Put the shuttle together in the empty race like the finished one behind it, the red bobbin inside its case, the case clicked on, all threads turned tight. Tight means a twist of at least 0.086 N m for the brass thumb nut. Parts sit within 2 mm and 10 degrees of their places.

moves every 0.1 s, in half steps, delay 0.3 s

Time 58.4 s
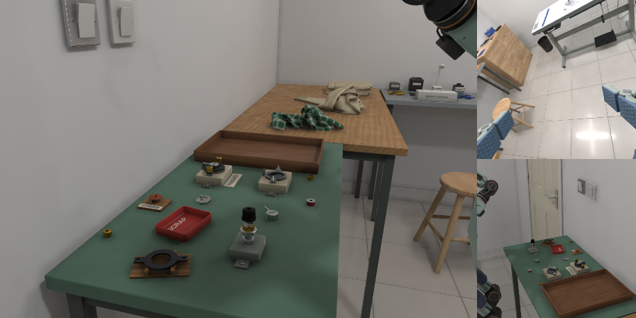C519 R626519418582554517500530405138e623434356

hold
R499500504
R491498516504494501500
R478492537510486501500e485496495
R463484562515480500500e469490492
R442478584518470502500e458488493
R421472603523460501500e452488491
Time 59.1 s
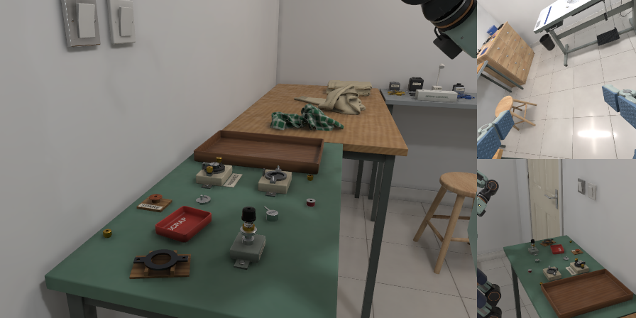C519 R625519420581555521503532405138e622433356

R394464615523450501500e442488490
R362460622521440498500e435490492
R328462623519428493500e427492498
R300472608514422490500e424498503
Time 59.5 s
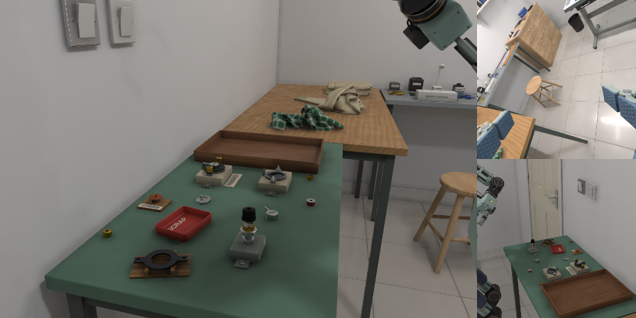C519 R611513440573550548525546415138e612431355

R270488590506416487500
R251514563499412483500
R243542535493408477500e414512519
R257568504488408471500e422516527
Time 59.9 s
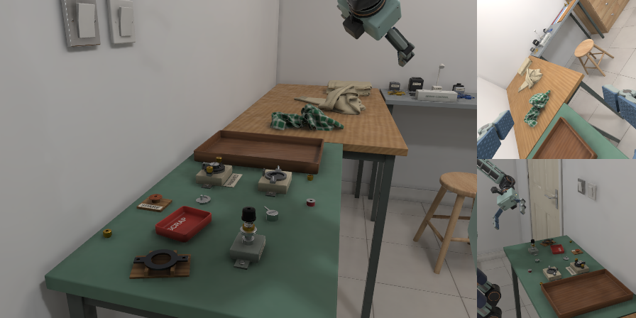C519 R572506466540539583566551444138e595429354

R283590481483412467500e429522532
R307606459478414464500e434526536
R341616447477420461500e443528541
R378614440478428464500
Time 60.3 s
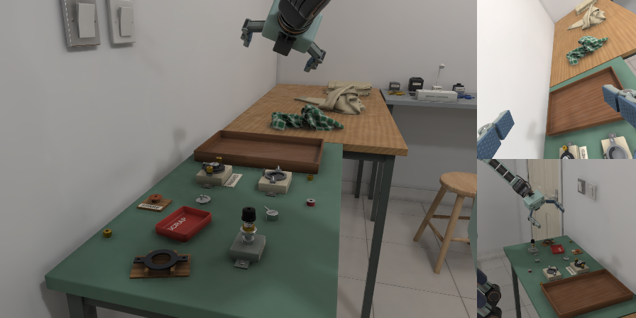C519 R518517473489543590595532496138e574432359

R409610437479434466500
R436600438480440471500
R459586443481450473500
R477566455485462481500
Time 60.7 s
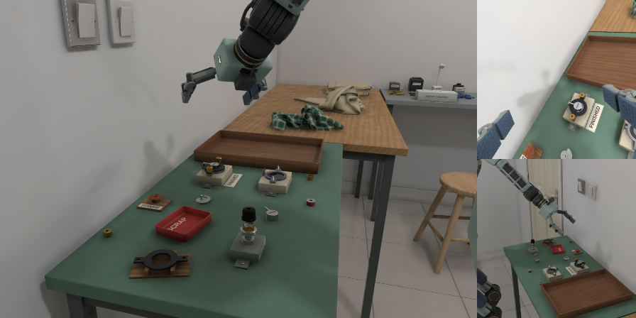C519 R486542463460564566589508546138e560439367

R485548462488472486500
R496530480492484491500
R497512491497492497500
hold
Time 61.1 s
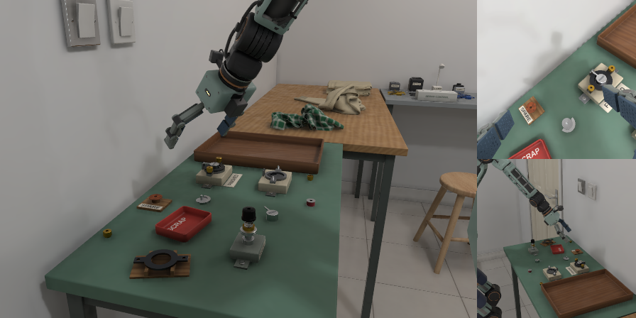C519 R478559452455578543569500572138e553444375

hold
hold
R503512499500500500460
R508526496500500500460
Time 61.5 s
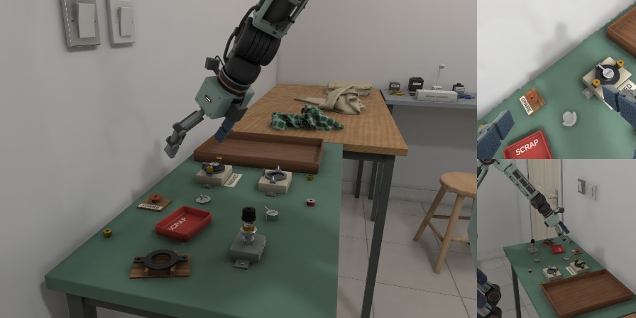C519 R478562450455581539565500576138e552445377

R512544495498500499460
R517556493498502499460
R517562493500502500460
R515560492500500500460e513526563
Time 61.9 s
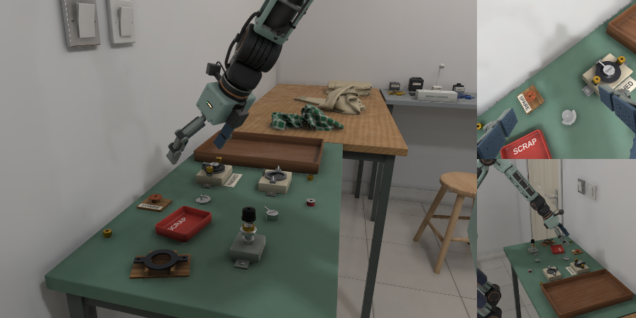C519 R478566449455581538565500576124e553446380

R512546495500500500469
R506530496
R505514497
hold
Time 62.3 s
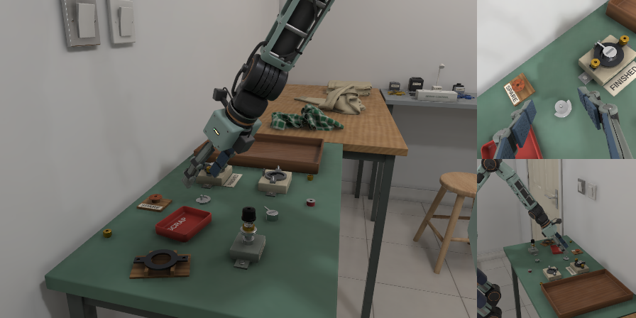C519 R482579448456581538566500575067e556451392

hold
hold
R494514506500500500462
R490530512
R493534510
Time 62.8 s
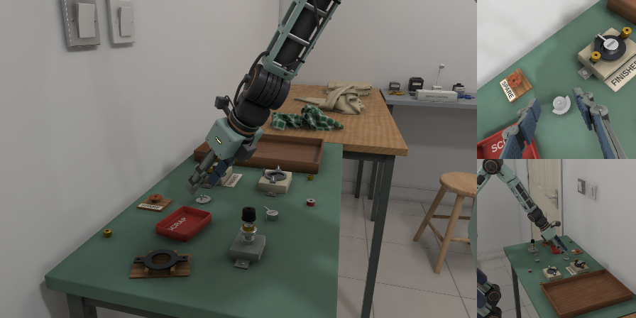C519 R483582447456581539566500575058e557453396

R496526505
R497514501
hold
hold
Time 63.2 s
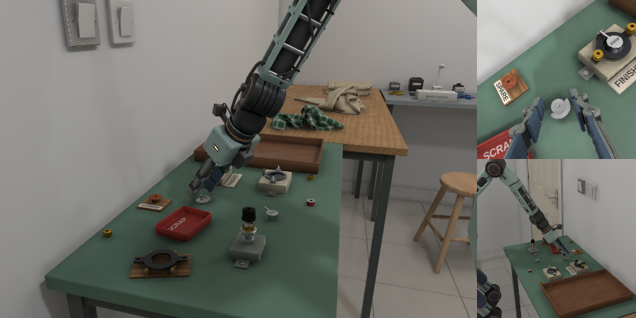C519 R481587449456581539566500575038e555457400

R500504500498500499480
hold
hold
hold
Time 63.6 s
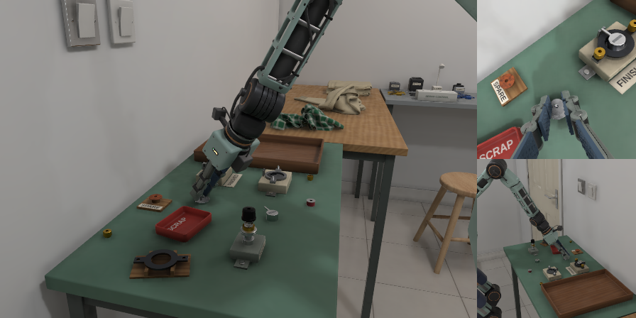C519 R481588450456581539566500575020e554458401

hold
hold
hold
hold
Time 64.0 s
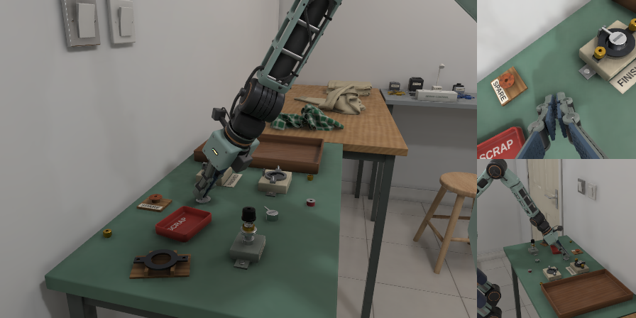C519 R481589449456581538566500575004e554458401

R507486504
R518470510500502500500
R545460523500504500500
R571462535500504500500
R586466546499506502500
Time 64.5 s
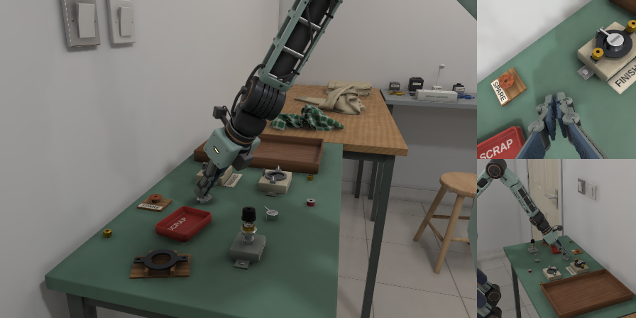C519 R482587450456581538566500575004e555458401

R592472548499506502500e591482523
R592480546500506500500e591488523
R594484549500506500500e584492519
R592488548500506500500e579498517
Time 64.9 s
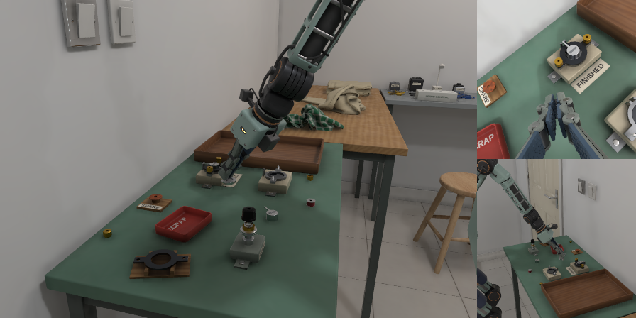C519 R498579458457581540569501572004e567451401

R586494546500506500500e574502513
R565498533500504500500
R541500522
R520502511500502500500
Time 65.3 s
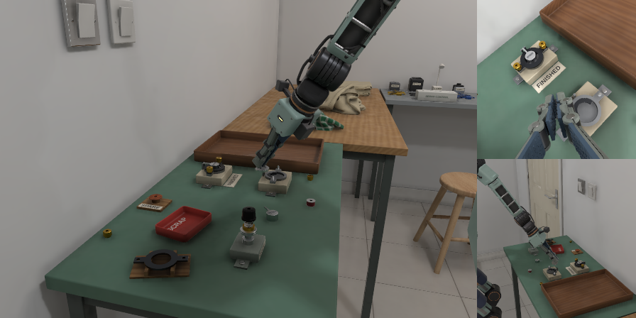C519 R519576468460581542572500569004e587449405

R505502504
hold
hold
R500508500
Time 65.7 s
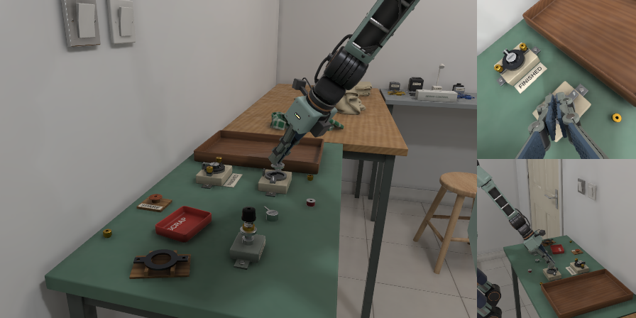C519 R527576472460581543574501568004e595450407

R500518500
R500522500
R500520500
R500516500
R500514500e510514516
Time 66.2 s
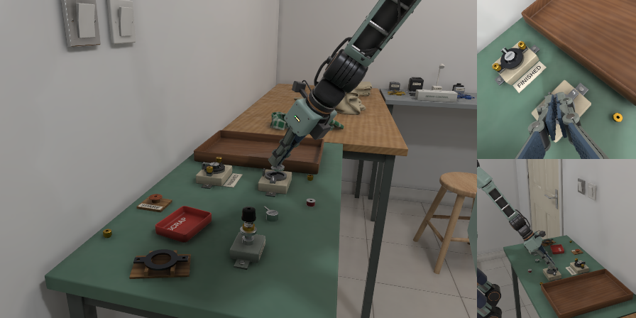C519 R527578472460581543574501568004e596452408

R500512500e512514514
R500510500e509512511
R500512500e506510508
Re500508506
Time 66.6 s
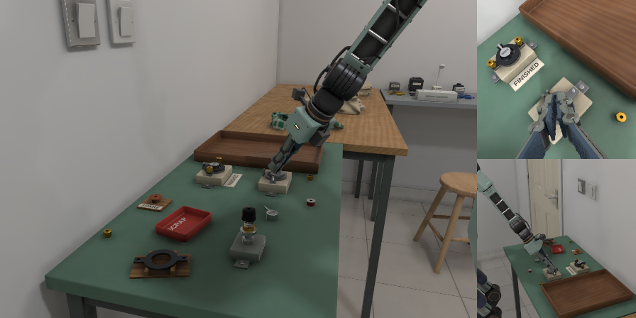C519 R527582472460581543574500568004e597455412

hold
hold
R500508500
R500506500
